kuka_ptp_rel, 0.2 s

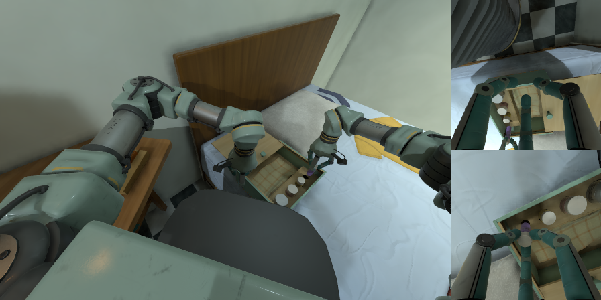R joints 85 31 -104 69 -118 98 99, 565 -263 646, -14 -8 -99, 1 100 -9, 18, tips 0 -18 146, 14 8 146, -15 8 146. L joints 88 21 -97 119 -127 101 141, 387 42 719, 0 0 -100, 28 96 0, 30, tips 0 23 147, 20 -12 147, -20 -11 147. Torso joints 177. Base. Camera 100 19 1208, 62 17 -77, 26 -96 0

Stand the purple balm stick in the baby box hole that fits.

R: PTP_REL {A1 -0.99, A2 -0.32, A3 0.09, A4 -0.93, A5 -0.08, A6 -0.88, A7 -0.07}
R: GRIP(2.8)
L: GRIP(30.7)
